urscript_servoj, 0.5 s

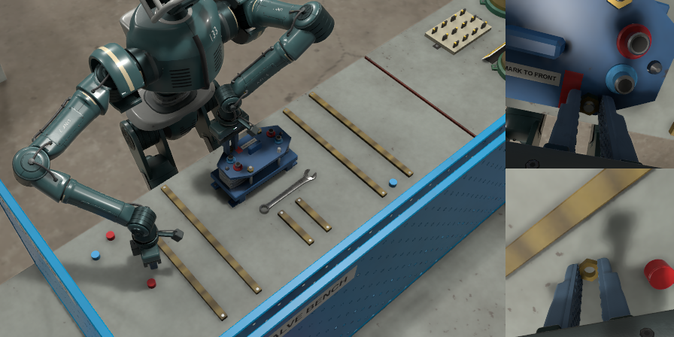R joints 68 75 -96 109 -105 66 -30, 369 -375 831, 0 0 -100, 92 -40 0, 17. L joints 116 3 -119 124 100 -54 111, 266 -7 950, 0 0 -100, 1 -100 0, 19. Torso joints 428. Base. Camera 1197 -698 2364, -47 39 -80, 64 77 0
servoj([1.1913, 1.3168, -1.6806, 1.9045, -1.8357, 1.1560, -0.5149]) # right
rq_move(216) # right
servoj([2.0327, 0.0592, -2.0784, 2.1641, 1.7403, -0.9347, 1.9371]) # left
rq_move(212) # left
set_torso([0.428])
set_base([0.000, 0.000, 0.0000])

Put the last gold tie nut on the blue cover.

servoj([1.1912, 1.3154, -1.6808, 1.9052, -1.8373, 1.1572, -0.5122]) # right
rq_move(254) # right
servoj([1.9591, 0.0982, -2.0271, 2.1681, 1.6900, -1.0252, 0.8516]) # left
rq_move(255) # left
set_base([0.000, 0.000, 0.0001])
